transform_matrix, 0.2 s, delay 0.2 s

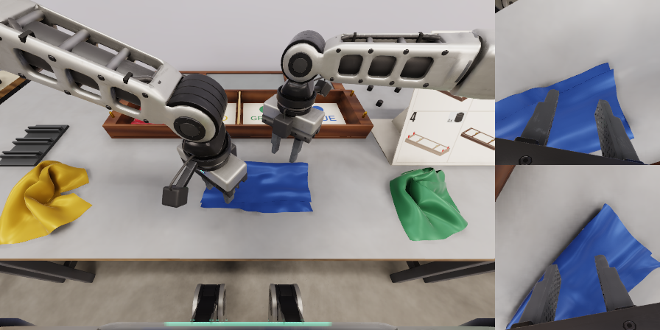R 422 -88 67, -7 0 -100, -62 -79 4, 38. L 321 57 64, 6 -1 -100, 62 79 3, 41. Base. Head 0 52. Camera 115 0 412, 61 0 -79, 0 -100 0
right matrix: 0.784 -0.617 -0.066 0.422 -0.619 -0.786 0.004 -0.088 -0.054 0.038 -0.998 0.067; gripper: 0.038
left matrix: -0.785 0.617 0.063 0.321 0.618 0.787 -0.005 0.057 -0.053 0.035 -0.998 0.064; gripper: 0.041
base: 0.000 0.000 0.000
head: 0.000 0.909

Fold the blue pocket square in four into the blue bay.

right matrix: 0.919 -0.386 -0.079 0.432 -0.387 -0.922 0.000 -0.064 -0.073 0.031 -0.997 0.061
left matrix: -0.917 0.390 0.082 0.316 0.392 0.920 -0.001 0.031 -0.076 0.031 -0.997 0.057
